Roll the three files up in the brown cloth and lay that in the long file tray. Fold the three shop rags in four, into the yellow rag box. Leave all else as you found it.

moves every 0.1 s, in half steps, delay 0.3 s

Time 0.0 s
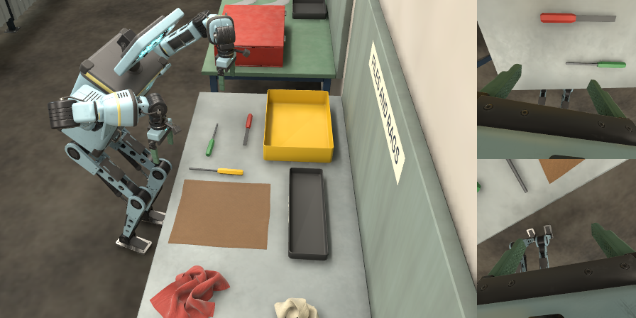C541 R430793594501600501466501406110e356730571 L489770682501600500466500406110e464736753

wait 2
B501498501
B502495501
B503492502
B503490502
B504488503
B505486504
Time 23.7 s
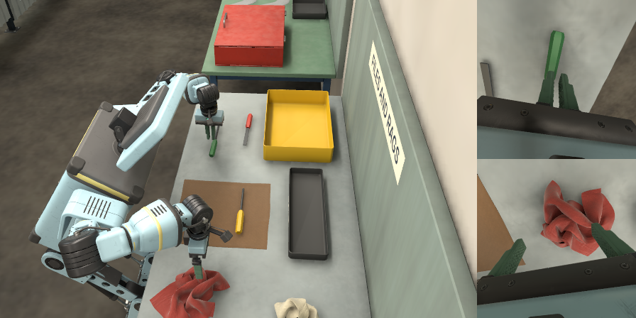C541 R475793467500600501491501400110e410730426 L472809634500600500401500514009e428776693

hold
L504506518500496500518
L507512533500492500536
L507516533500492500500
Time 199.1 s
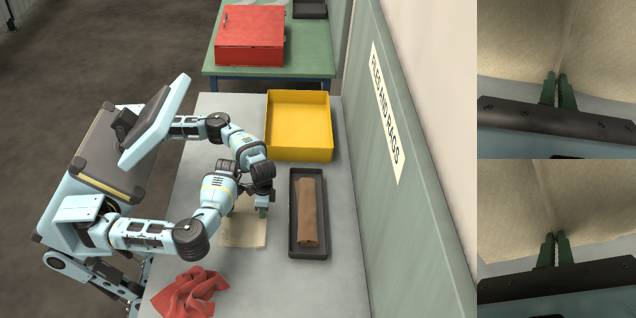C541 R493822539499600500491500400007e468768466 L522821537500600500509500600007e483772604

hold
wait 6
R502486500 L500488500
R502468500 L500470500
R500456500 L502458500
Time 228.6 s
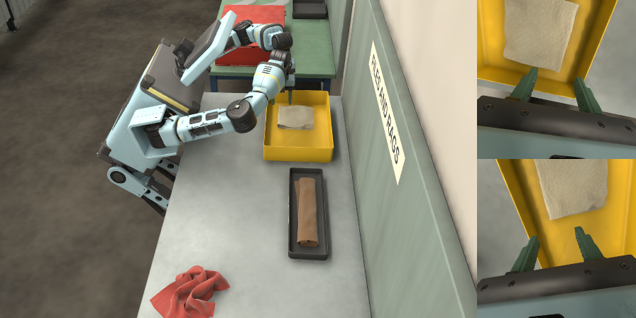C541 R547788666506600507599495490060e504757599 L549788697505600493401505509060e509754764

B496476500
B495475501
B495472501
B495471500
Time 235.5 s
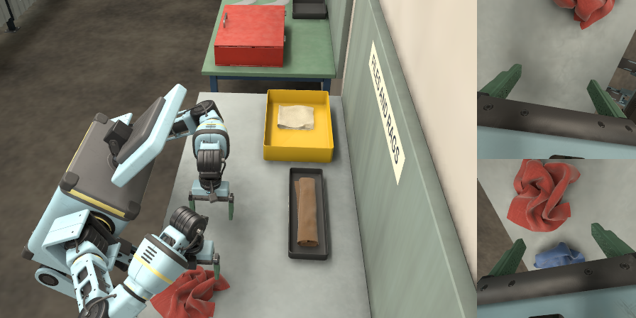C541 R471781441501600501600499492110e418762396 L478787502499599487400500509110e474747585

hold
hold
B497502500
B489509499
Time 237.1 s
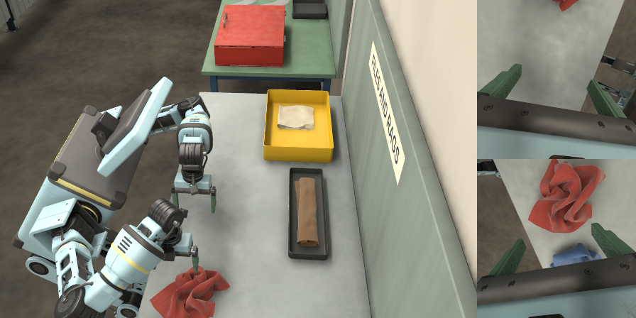C541 R457781452500600500600500491110e405762408 L465787513498599486400500510110e461747597

R490518500500512500489 L511498512489492498492
R479534498500524500478 L522494526476484495484
R477540499500528500500 L526492533472480496500
R477540499500528500485 L525490531472480496492
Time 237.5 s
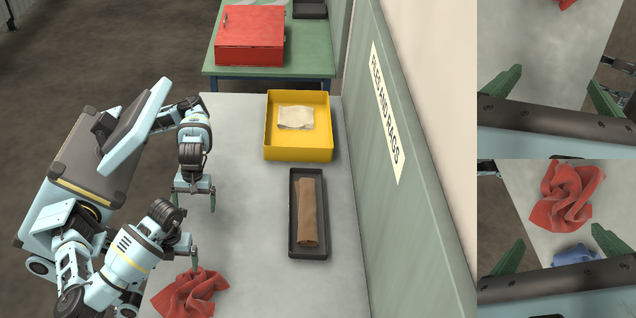C541 R457781452500600500599500490110e404762408 L465787513499599485400500509110e462748599

R477540497500528500500 L527492529474482495500
R477540497500528500489 L527492531474482495492
R477538499500528500500 L527490531472482496500
R477538499500528500489 L527490531472482494492e491516570
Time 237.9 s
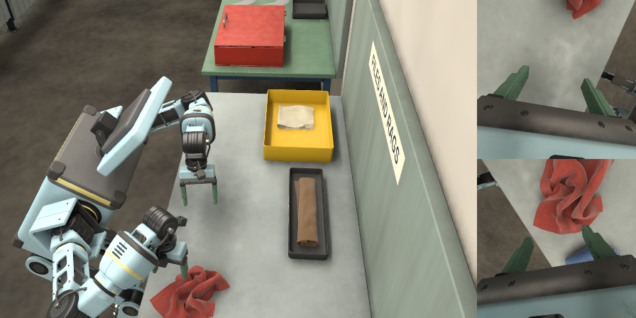C541 R451790452500600500595500469076e398767405 L471785520506594465400504494085e464751617

R479540498502528500500 L527492531474480493500
R477540497500528500489 L526490533474480495492
R477540497500528500500 L528490533474482495500
R477540499500528500489 L528490533472482496492
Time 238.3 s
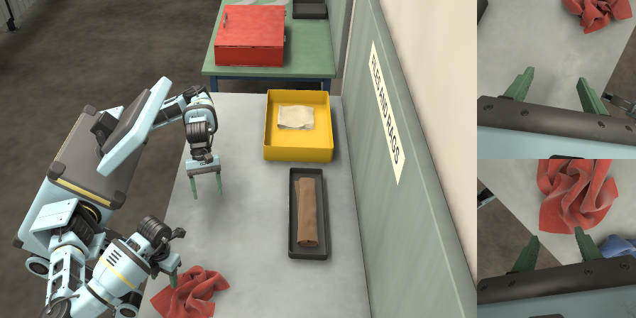C541 R446799451500600500586500449054e391771403 L477783527516584448402505479069e462755632

R477540499500528500500 L528490533472480496500
R479536498500526500500 L525492531476482495500
R487522499500516500500 L516494519485490497500
hold
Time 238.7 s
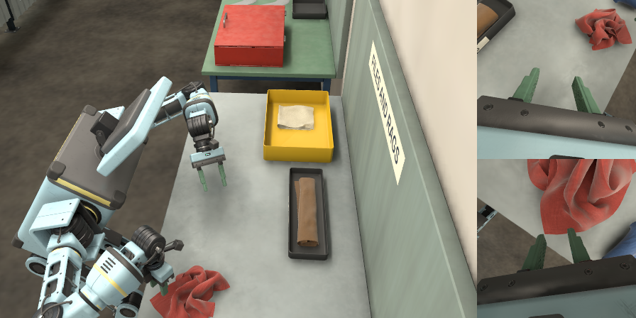C541 R441808451500600500573500431032e385774401 L483781534527571435407502464053e458761646

hold
hold
hold
hold
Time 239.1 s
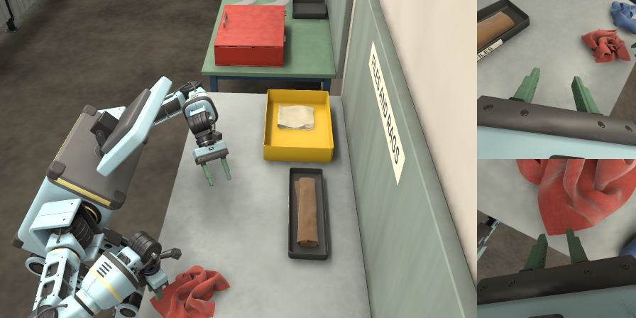C541 R439812451500600500565500424032e383775401 L486780537532564431409500458053e457763650

R500520498
R497538497
R497538497
R500530498
R500522500
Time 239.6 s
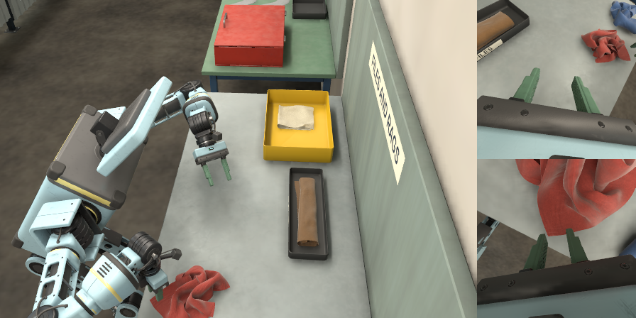C541 R439815450500600500565500424032e382776401 L486780537532564431409500458053e457763650

R500516500
R500510500
R500506500
R500504500
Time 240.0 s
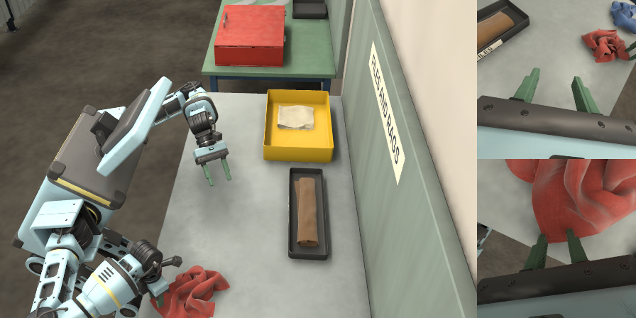C541 R439821450500600500566500424032e381777401 L486780537532565431409500458053e457763650

L500500500
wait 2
R502504498500500500493
R503504495500500500490
R505504493500500500490
R505504493500500500490
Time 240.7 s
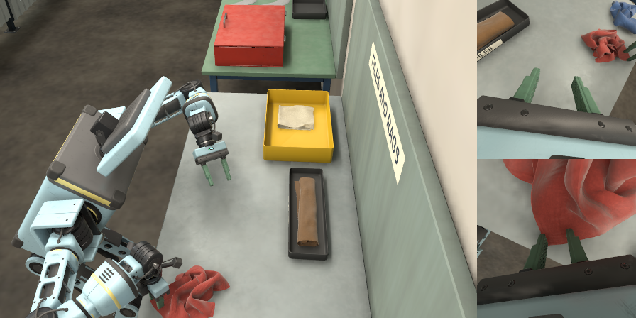C541 R439822450500600500566500424031e380777401 L486779537532564431409500458053e457763650

R505504495
R505504495500500500495
hold
R503504497
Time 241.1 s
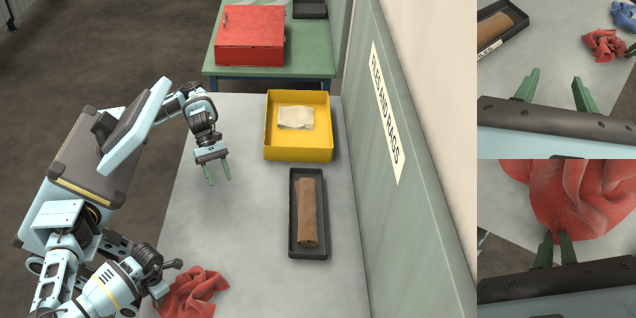C541 R440822449500600500565500424013e380777401 L486779537532564431409500458053e457763650

R502504498500500500495
R502504498500500500495
hold
hold
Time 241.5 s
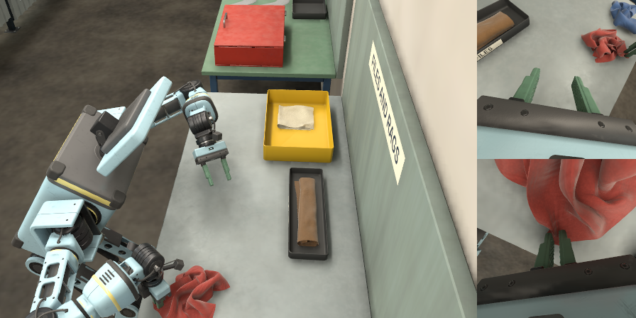C541 R440822448500600500565500424003e380777401 L486779537532564431409500458053e457763650

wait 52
R511472502500500498500
R522440505499502496500
R526428509
R526426509501502496500e534472507 Le498500500
R529426510501502496500
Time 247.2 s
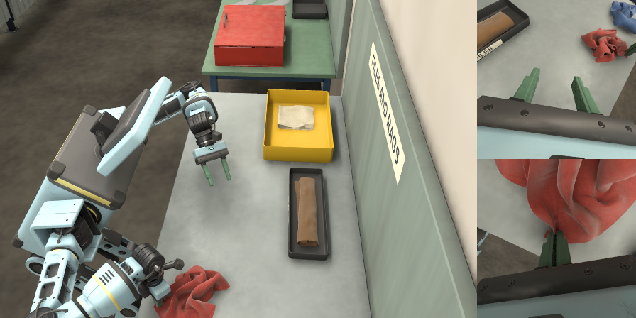C541 R442817448501600500565499424003e383776401 L486779537532565431409500458053e457763650

R529426510501502496500
R529426512501502496500
R532426514501504494500
R534426515500504492500
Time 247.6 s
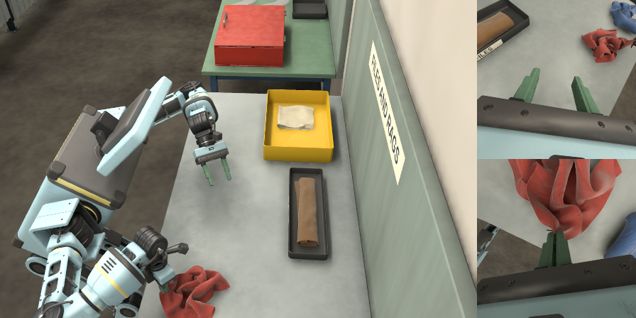C541 R448801450504600501564498423003e391770403 L486779537532564431409500458053e457763650

R538424514501504487500e533462517
R540422516503504485500e529460518
R543420519503504485500e533462521
R546420521503504485500e539462526
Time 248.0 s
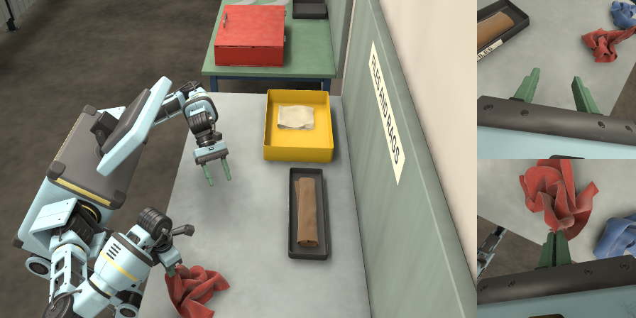C541 R455784453510600501562495422003e400763406 L486780537532565431409500458053e457763650

R548420522503504485500e535458529
R546422523502504483500
R544422525502506483500
R542426525503506485500
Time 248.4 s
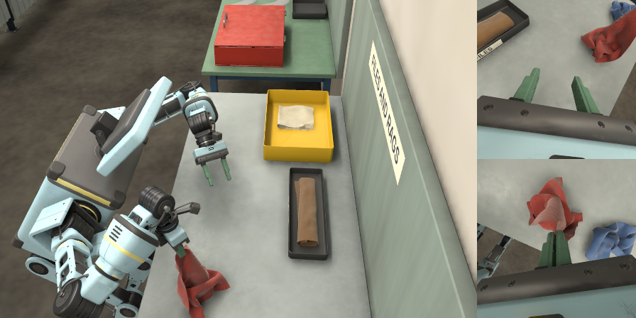C541 R465767457521598503558490419003e408754412 L486779537532565431409500458053e457763650

R543430527503504485500
R539432528502504483500
R533436530503504485500
R530438534503504487500e516460537
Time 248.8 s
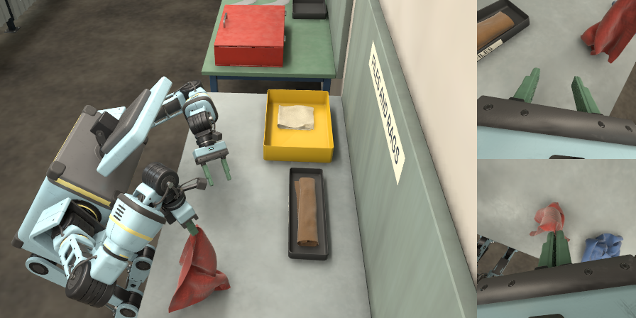C541 R475750463532595504554485417003e415745420 L486779537532565431409500458053e457763650

R529440541502504491500e516458544
R526442545503504493500
R525442548503502493500
R524446546502502491500
